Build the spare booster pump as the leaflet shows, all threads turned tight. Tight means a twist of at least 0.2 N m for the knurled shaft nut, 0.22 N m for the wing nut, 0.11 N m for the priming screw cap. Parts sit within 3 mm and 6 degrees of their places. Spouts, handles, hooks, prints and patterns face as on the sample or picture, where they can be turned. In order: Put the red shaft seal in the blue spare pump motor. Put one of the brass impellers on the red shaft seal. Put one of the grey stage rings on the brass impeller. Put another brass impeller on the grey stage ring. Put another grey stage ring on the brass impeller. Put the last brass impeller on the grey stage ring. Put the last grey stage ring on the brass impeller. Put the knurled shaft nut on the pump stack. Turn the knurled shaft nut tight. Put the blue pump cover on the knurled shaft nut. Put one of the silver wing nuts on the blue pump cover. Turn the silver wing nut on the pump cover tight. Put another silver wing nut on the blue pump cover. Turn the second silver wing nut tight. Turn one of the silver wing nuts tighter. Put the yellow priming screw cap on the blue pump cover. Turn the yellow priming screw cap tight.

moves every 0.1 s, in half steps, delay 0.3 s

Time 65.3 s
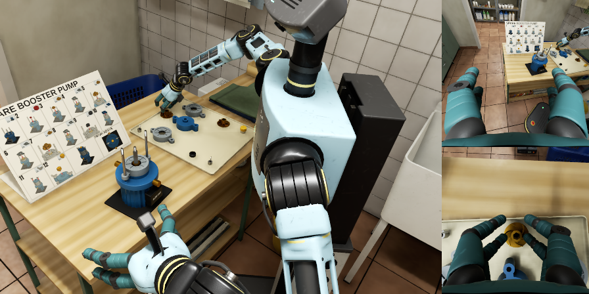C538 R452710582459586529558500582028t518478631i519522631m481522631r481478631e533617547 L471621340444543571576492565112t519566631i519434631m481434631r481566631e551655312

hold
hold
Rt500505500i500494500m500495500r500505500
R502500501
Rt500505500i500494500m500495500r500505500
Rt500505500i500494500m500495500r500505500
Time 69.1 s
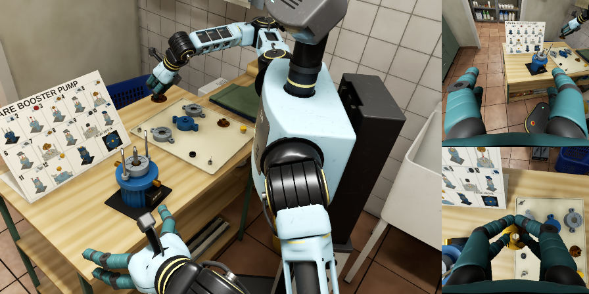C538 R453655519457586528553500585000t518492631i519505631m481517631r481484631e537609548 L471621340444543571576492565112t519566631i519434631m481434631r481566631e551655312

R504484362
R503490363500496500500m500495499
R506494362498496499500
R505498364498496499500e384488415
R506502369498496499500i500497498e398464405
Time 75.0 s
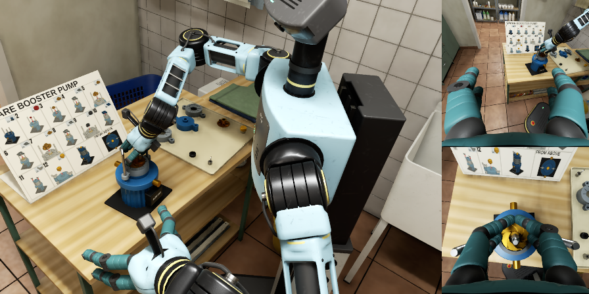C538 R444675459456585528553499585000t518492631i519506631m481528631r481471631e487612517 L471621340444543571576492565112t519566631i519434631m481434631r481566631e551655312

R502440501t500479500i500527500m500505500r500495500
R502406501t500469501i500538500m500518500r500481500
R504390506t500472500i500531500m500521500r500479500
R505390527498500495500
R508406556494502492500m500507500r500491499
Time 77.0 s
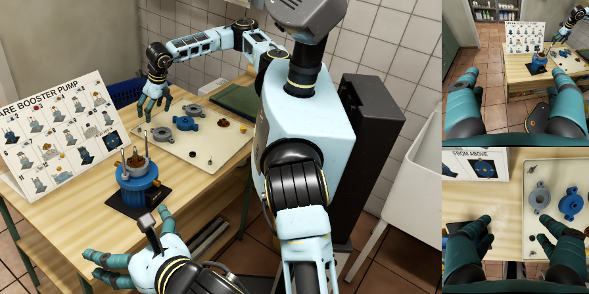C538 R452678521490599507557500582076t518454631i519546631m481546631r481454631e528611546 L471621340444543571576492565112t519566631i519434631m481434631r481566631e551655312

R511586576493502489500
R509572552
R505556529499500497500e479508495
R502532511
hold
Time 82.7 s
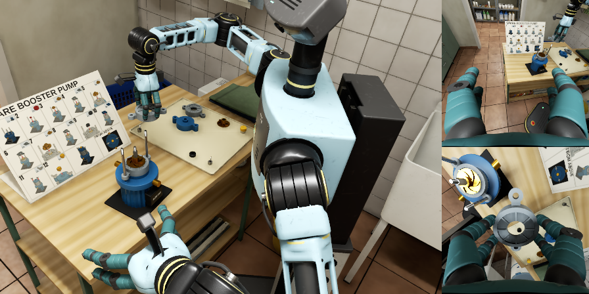C538 R451652484500600501444499583060t519463631i519539631m481539631r481463631e506604536 L471621340444543571576492565112t519566631i519434631m481434631r481566631e551655312

R497496418498450499500
R498500438498460499500e465492462
R500500464
R501500485499490502500
hold
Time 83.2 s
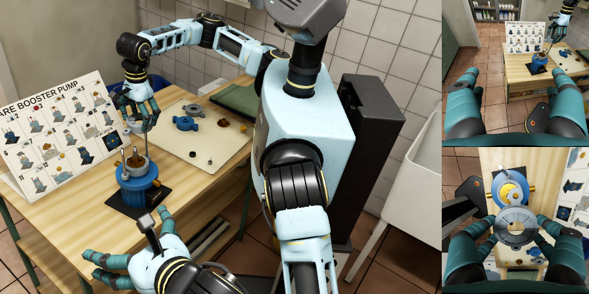C538 R449650465500600501416500554060t519463631i519539631m481539631r481463631e494602525 L471621340444543571576492565112t519566631i519434631m481434631r481566631e551655312

hold
hold
R502498501498500499500
hold
hold
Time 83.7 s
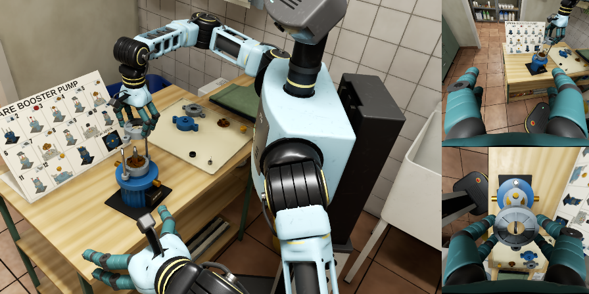C538 R449650462500600501412499548060t519463631i519539631m481539631r481463631e493601524 L471621340444543571576492565112t519566631i519434631m481434631r481566631e551655312

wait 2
R503498503
R505498504
hold
R503498503
hold
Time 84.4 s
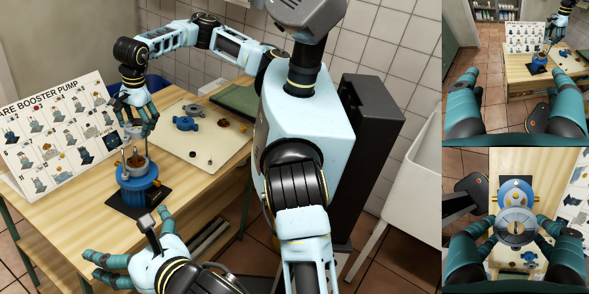C538 R449650462500600500412500548060t519463631i519539631m481539631r481463631e493602524 L471621340444543571576492565112t519566631i519434631m481434631r481566631e551655312

hold
R496508488
R489516477
R487522476
R491520484
R498518493
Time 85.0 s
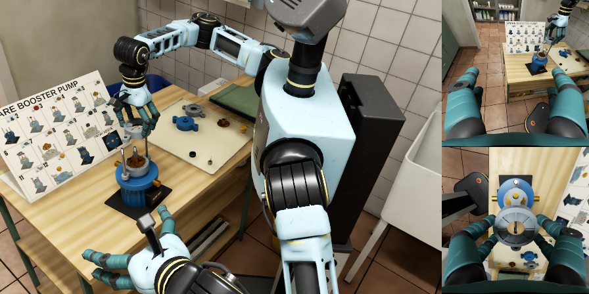C538 R449651461500600500412500548060t519463631i519539631m481539631r481463631e492602523 L471621340444543571576492565112t519566631i519434631m481434631r481566631e551655312

R503516499
hold
hold
R501500503
hold
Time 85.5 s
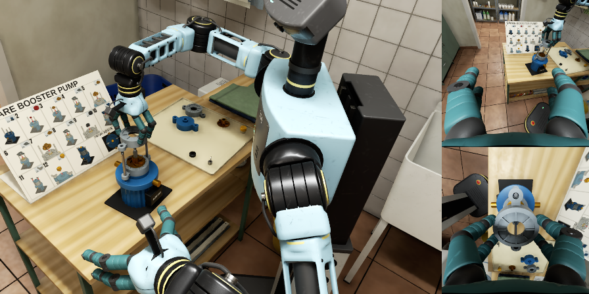C538 R447656458500600500412500548060t519463631i519539631m481539631r481463631e490604521 L471621340444543571576492565112t519566631i519434631m481434631r481566631e551655312

hold
R503518503
R503538503
R503554503
R501560503
R503572503500500500500
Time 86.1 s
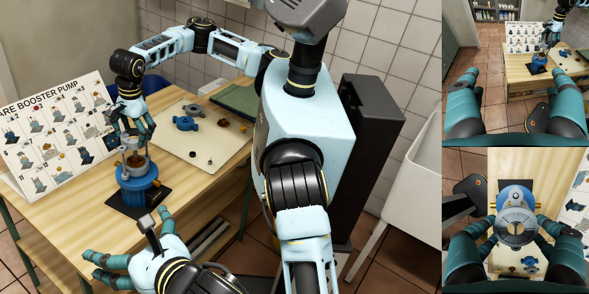C538 R447659458500600500412500548060t519463631i519539631m481539631r481463631e490605521 L471621340444543571576492565112t519566631i519434631m481434631r481566631e551655312

R501564504
R503550503
R503540503
R503530503
R503522503499500502500
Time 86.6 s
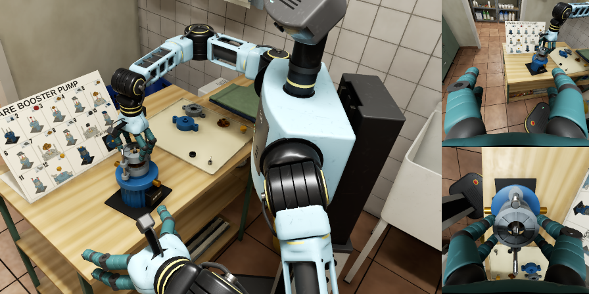C538 R447672458500600500412500548060t519463631i519539631m481539631r481464631e490611521 L471621340444543571576492565112t519566631i519434631m481434631r481566631e551655312

hold
R501504503
R501502503
hold
hold
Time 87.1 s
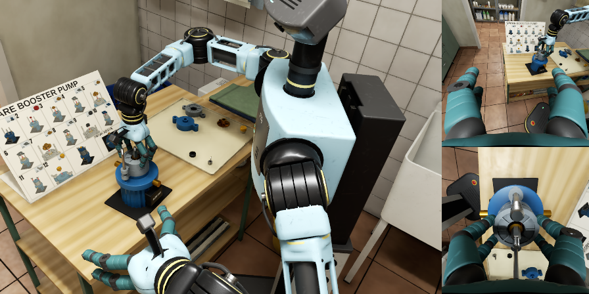C538 R447677458499600500413499548060t519463631i519539631m481539631r481464631e490612521 L471621340444543571576492565112t519566631i519434631m481434631r481566631e551655312

Rt500516497i500475495m500475495r500524495
Rt500501500i500501500m500501500r500501500
Rt500498500i500502500m500502500r500498500
Rt500496500i500504500m500504500r500496500
Rt500490500i500509500m500509500r500490500
Rt499487500i500511500m500511500r500486500
Rt499492500i500506500m500507500r500491500
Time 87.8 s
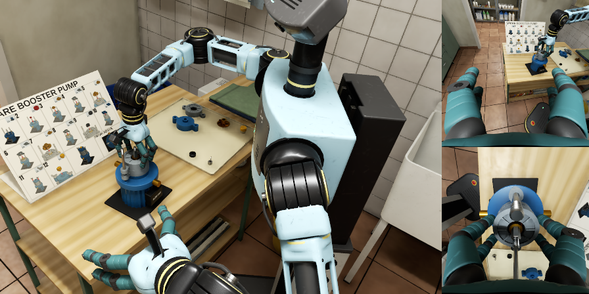C538 R447677458499600500413499548066t519460631i519542631m481542631r481460631e490612521 L471621340444543571576492565112t519566631i519434631m481434631r481566631e551655312

Rr500496500
hold
Rt500501500
hold
Rm500499500
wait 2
R504472501t500513500i500488500m500488500r500511500
R504442501m500487500
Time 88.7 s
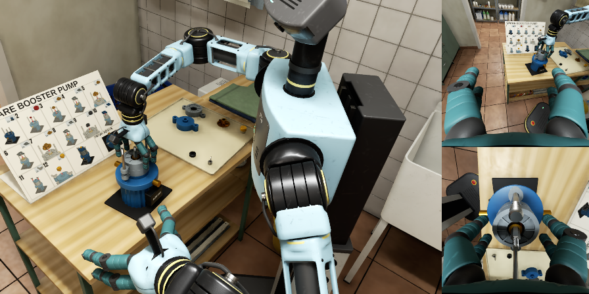C538 R447677458500600500412499548084t518450631i519551631m481550631r481450631e490612521 L471621340444543571576492565112t519566631i519434631m481434631r481566631e551655312

R502406501t500513500i500488500m500488500r500511500
R504388506500502500500t500512500i500488500m500488500r500511500e502452501
R510390525497510501500t500512500i500488500m500488500r500512500e516452516
R518406551495522502500t500512500i500488500m500488500r500512500
R528438584492536504500t500505500i500489500m500493500r500512500
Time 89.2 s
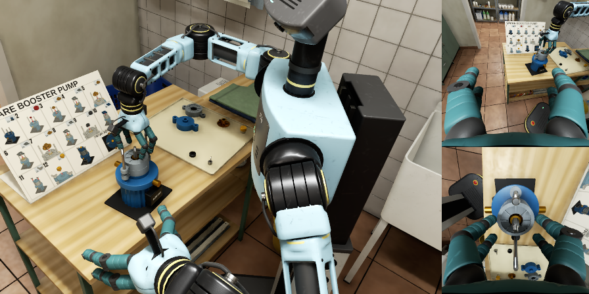C538 R447663458499600500413499549054t518466631i519537631m481536631r481462631e490607522 L471621340444543571576492565112t519566631i519434631m481434631r481566631e551655312

R538470609492548506500t500504500i500495500m500495500r500506500
R544492622491554507500t501500500m500499500
R547506625490558509500t500505499i500493498m500492498r500507498
R552514622492558510500t500501500i500498500m500497500r500503500
R556520619492558512500t500504499i500492498m500493498r500508498
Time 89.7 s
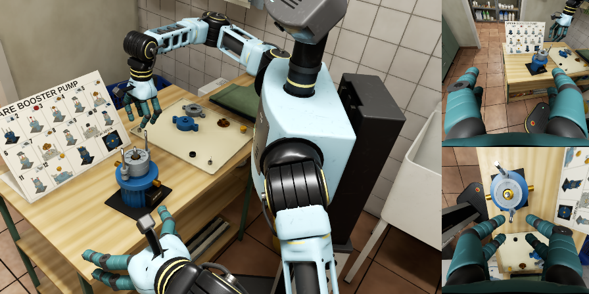C538 R453650476494600495429499570031t519477631i519524631m481525631r481475632e506603536 L471621340444543571576492565112t519566631i519434631m481434631r481566631e551655312

R559526616494558511500t500499501i500501501m500501501r500499501
R561532615496558511500
R565536612498556512500i500503501r500497501
R566538608498554512500t500499500e645514498
R568540602500554513500e639516483 Le497504497
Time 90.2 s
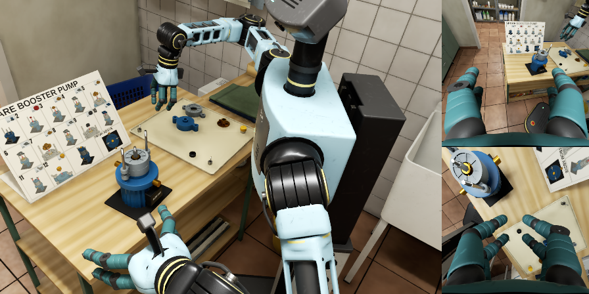C538 R464655502482598494466500594025t519479631i519520631m481521631r481479631e537608548 L471621340444543571576492565112t519566631i519434631m481434631r481566631e551655312

R570542601500554513500e633514471
R572546597502554513500e624508461
R572550595502554513500e616502454
R573552594504554512500e605498450
R574552592504552512500e591498447
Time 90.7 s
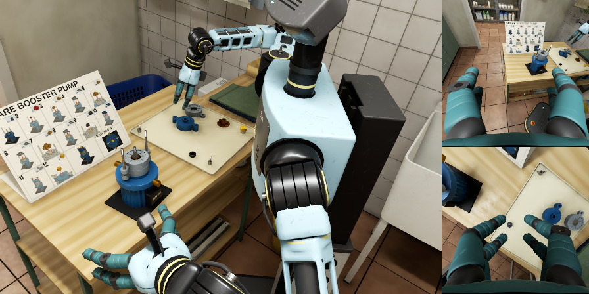C538 R480665528470595504512500599027t519478631i519522631m481522631r481478631e568610544 L471621340444543571576492565112t519566631i519434631m481434631r481566631e551655312

R574552590506552513500e577500449 Le502500501
R574554590507552511500e564500450
R574556590507552511500e552504455
R574556590507552509500
R573558589509552510500e525488477
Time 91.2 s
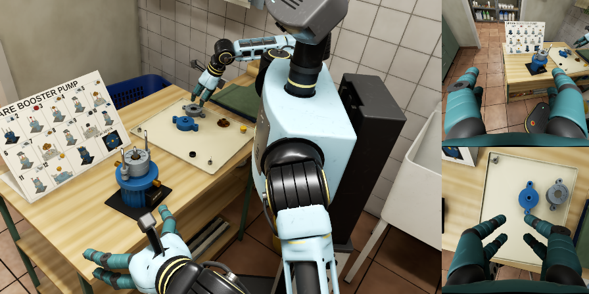C538 R495676547466592518547500588027t519478631i519522631m481522631r481478631e588610533 L471621340444543571576492565112t519566631i519434631m481434631r481566631e551655312

R571558587510552508500e509470493
R566562583510548508500e494468506
R557564573509542505500e486482514
R540562550507530505500e481496519
R522550529
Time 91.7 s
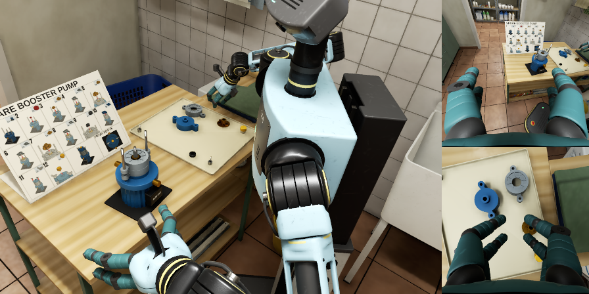C538 R512691568471588538579500561027t519478631i519522631m481522631r481478631e593607528 L471621340444543571576492565112t519566631i519434631m481434631r481566631e551655312

R509532512502508501500
hold
hold
hold
hold
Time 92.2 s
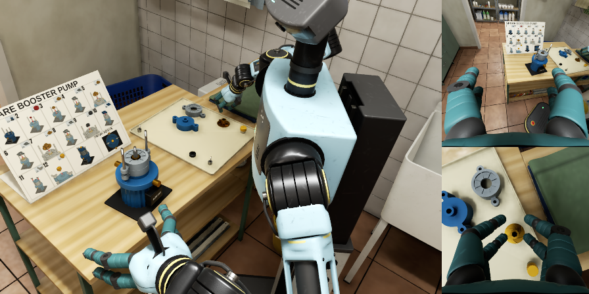C538 R516699574474587543586501552027t519478631i519522631m481522631r481478631e590608531 L471621340444543571576492565112t519566631i519434631m481434631r481566631e551655312

hold
hold
R498498499
hold
R498500499
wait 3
R501514498500512500500
R501530498500522500500
R499542497500526500500
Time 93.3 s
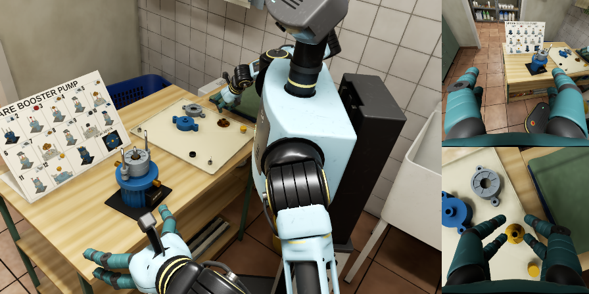C538 R516699574474587543586500552027t519478631i519522631m481522631r481478631e590608531 L471621340444543571576492565112t519566631i519434631m481434631r481566631e551655312

R499548497502524501500
R501542498
R501534498
R502524501
R500520500
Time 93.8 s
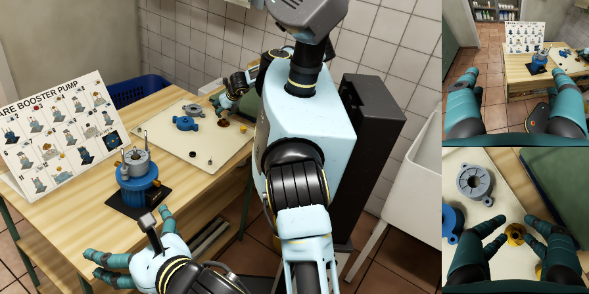C538 R516707574481586547593500538027t519478631i519522631m481522631r481478631e587615534 L471621340444543571576492565112t519566631i519434631m481434631r481566631e551655312

R500512500
hold
hold
hold
R501500498t500505500i500495500m500495500r500506500
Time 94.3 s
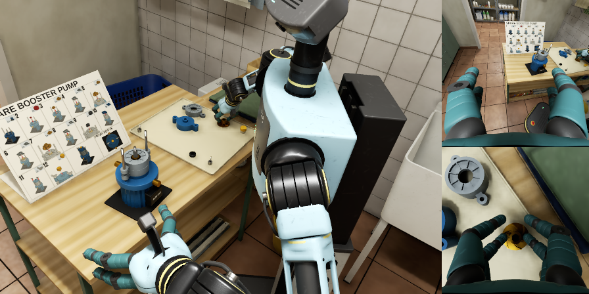C538 R516712574481586547593500537027t519478631i519522631m481522631r481478631e585617535 L471621340444543571576492565112t519566631i519434631m481434631r481566631e551655312

R500502500
Rt500505500i500495500m500495500r500506500
Rt500505500i500495500m500495500r500506500
Rt500505500i500495500m500499500r500506500
Rt500505500i500495500r500501500
R500502500t500505500i500495500r500500499
Rt500505500i500495500
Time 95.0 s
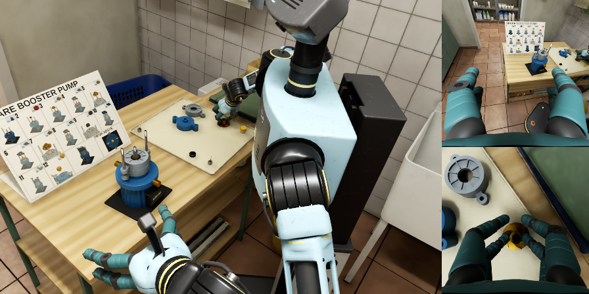C538 R516712574481586547593500537012t519486631i519514631m481518632r481485632e585617535 L471621340444543571576492565112t519566631i519434631m481434631r481566631e551655312

Rt500505500i500495500
Rt500505500i500495500
Rt500503499i500495498m500494498r500506498
Rt500510494i500483491m500481492r500519492
Rt500513492i500479487m500476489r500524489
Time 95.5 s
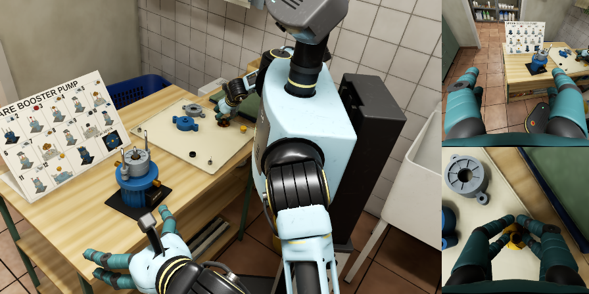C538 R516712573481586547593500537000t519494631i519508632m481517631r481484631e585617535 L471621340444543571576492565112t519566631i519434631m481434631r481566631e551655312

Rt500506497i500489494m500487495r500514495
Rt500499500i500499499m500496499r500505499
R500496500
R500476500i500499499e511492493
R497452497e517484489
R482426485498498499500i500498499e516472491
R459410471500494500500e510474495
R437410457500490500500e494482506
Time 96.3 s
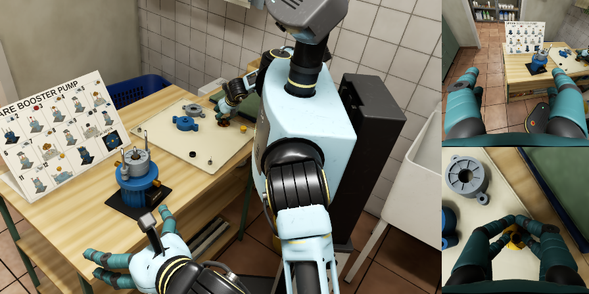C538 R516708574481586547593500537000t519493630i519507630m481517631r481485631e586616534 L471621340444543571576492565112t519566631i519434631m481434631r481566631e551655312

R423418448500488500500e479492516
R412426442500486500500t500502499i500497499e465498526
R411430441500486500500e453506530
R409432440500486500500
R409432438500486500500
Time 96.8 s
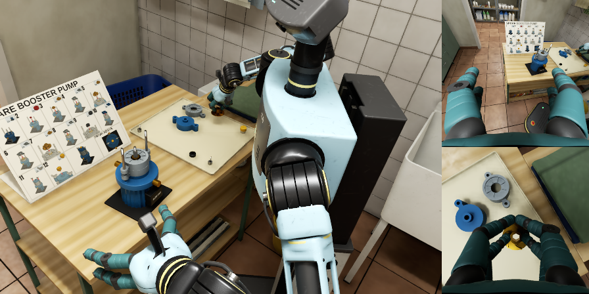C538 R505691566478586545591500542000t519493630i519507630m481517631r481485631e585612535 L471621340444543571576492565112t519566631i519434631m481434631r481566631e551655312

R410432437500484500500
R410432437500484500500
R413432433500484500500
R417436428500486500500
R422438420500484500500
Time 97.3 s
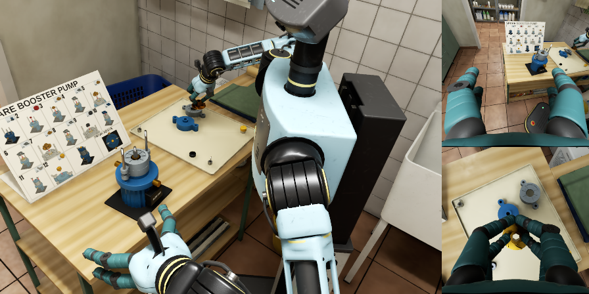C538 R484676552474586543585500552000t519494630i519507630m481517631r481485631e570612543 L471621340444543571576492565112t519566631i519434631m481434631r481566631e551655312

R427442413499484502500
R434446405499482502500
R440450398499482502500
R449456391500482500500
R456462385500482500500
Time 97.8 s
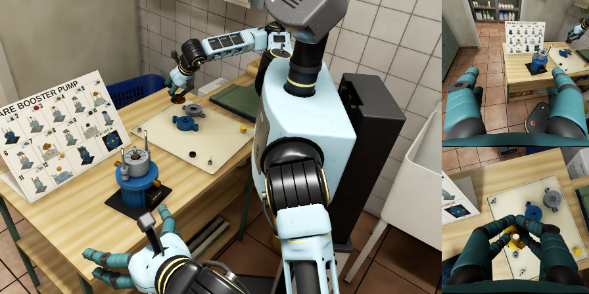C538 R466663535469586539578500562000t519494630i519507630m481517631r481485631e548610548 L471621340444543571576492565112t519566631i519434631m481434631r481566631e551655312

R463468381500482500500e397474481
R470472379499480502500
R479476378499480502500
R487482375498482499500
R492486372498482499500
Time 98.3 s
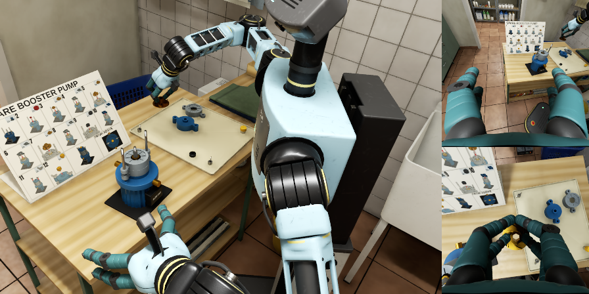C538 R454653507463586535568500573000t519494630i519507630m481517631r481485631e525605545 L471621340444543571575492565112t519566631i519434631m481434631r481566631e551655312

R496490372498482499500e403474438
R500494373500482500500
R503496376500484500500
R508500380498484499500
R511502389497486501500
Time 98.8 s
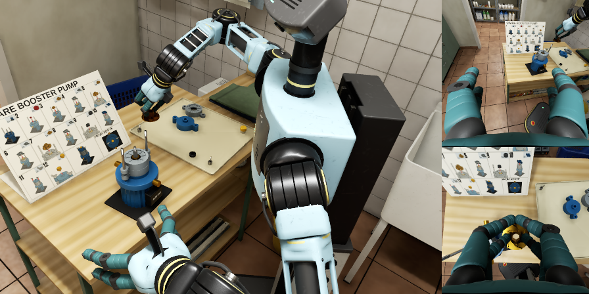C538 R451650481459586530558499581000t519494630i519507630m481517631r481485631e502600533 L471621340444543571575492565112t519566631i519434631m481434631r481566631e551655312

R512502413497488501500
R509500439497492501500
R507500468
hold
hold
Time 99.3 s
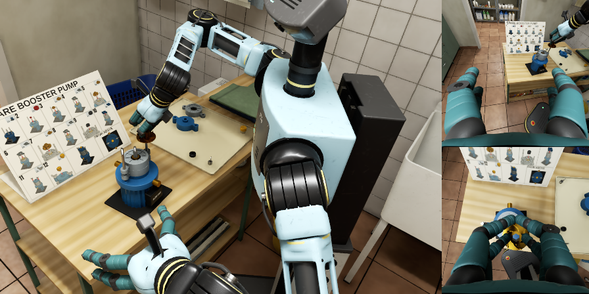C538 R453651457456586526549499587000t519494630i519507630m481517631r481485631e488598518 L471621340444543571576492565112t519566631i519434631m481434631r481566631e551655312

hold
hold
hold
hold
hold
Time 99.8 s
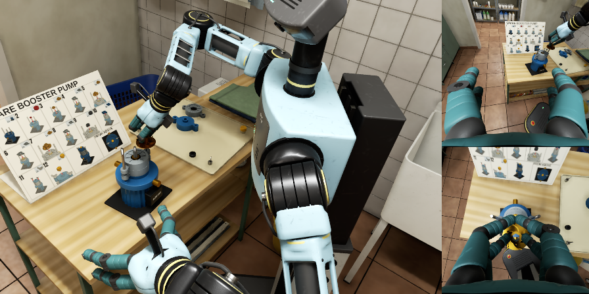C538 R453651454456586524548500588000t519494630i519507630m481517631r481485631e487598516 L471621340444543571576492565112t519566631i519434631m481434631r481566631e551655312

R505498504
hold
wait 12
R486508510
R469518517
R458528523
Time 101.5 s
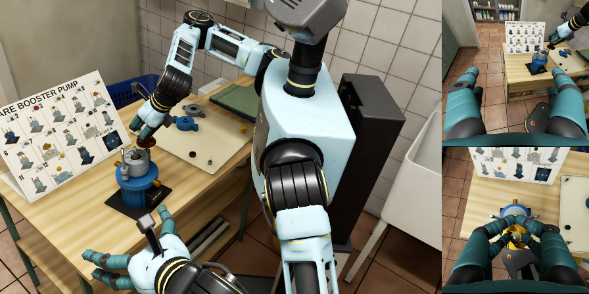C538 R453651454456586524548500588000t519494630i519507630m481517631r481485631e488598517 L471621340444543571576492565112t519566631i519434631m481434631r481566631e551655312

R457534525
R467538520
R480540514
R491536507
R499530504e499506502
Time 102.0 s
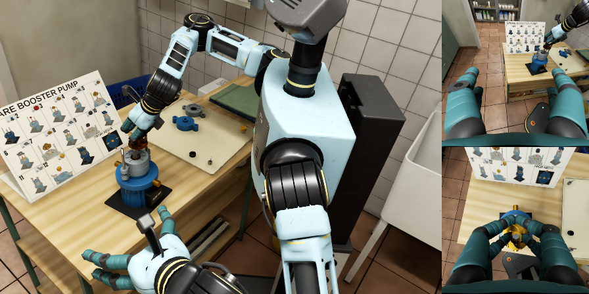C538 R445657458456587524549500587000t519494630i519507630m481517631r481485631e488602519 L471621340444543571576492565112t519566631i519434631m481434631r481566631e551655312

R502524501
R502518501
R502512501
hold
R504500501
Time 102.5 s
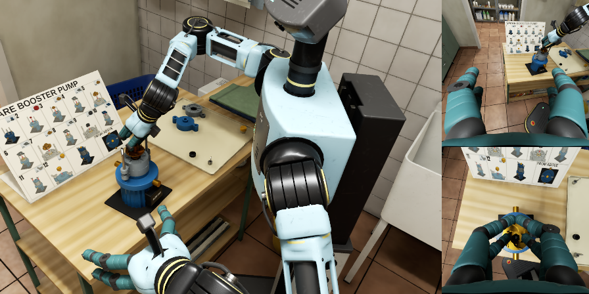C538 R444664459456586524548500587000t519494630i519507630m481517631r481485631e488604518 L471621340444543571576492565112t519566631i519434631m481434631r481566631e551655312

hold
hold
hold
hold
hold
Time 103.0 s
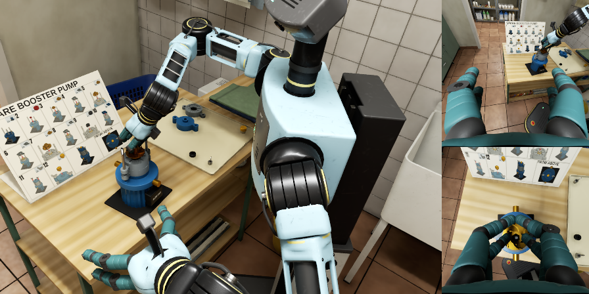C538 R444665459456586524548500588000t519494630i519507630m481517631r481485631e488604518 L471621340444543571576492565112t519566631i519434631m481434631r481566631e551655312

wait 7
R502508501
R502516501
R502520501
R501518503
Rm500494498
Rr500505498
hold
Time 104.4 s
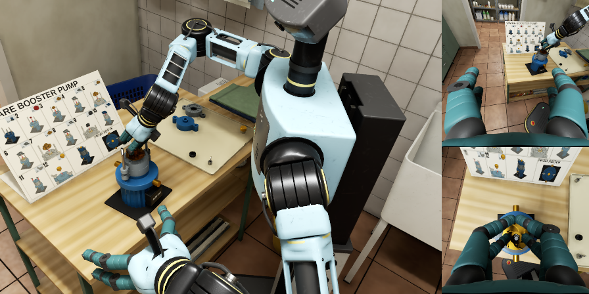C538 R444667459456586524548500588000t519494630i519507630m481517631r481485631e488606518 L471621340444543571576492565112t519566631i519434631m481434631r481566631e551655312

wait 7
Rt500501500m500503500r500498500
Rm500510500r500491500
Rr500492499
Rm500509499r500493498
Rm500510499r500492498
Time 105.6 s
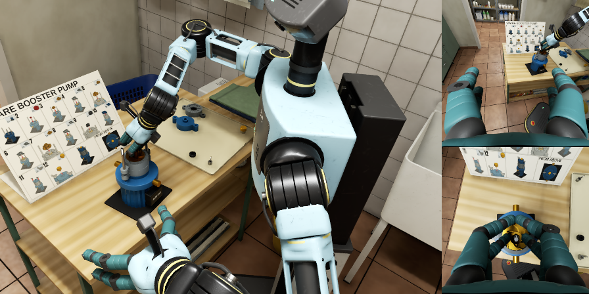C538 R444668459456586524548500588000t519493630i519507630m481518631r481484631e488606518 L471621340444543571576492565112t519566631i519434631m481434631r481566631e551655312

Rm500509499r500493500
Rm500501501r500497502
Rm500496501
Rr500501501
hold
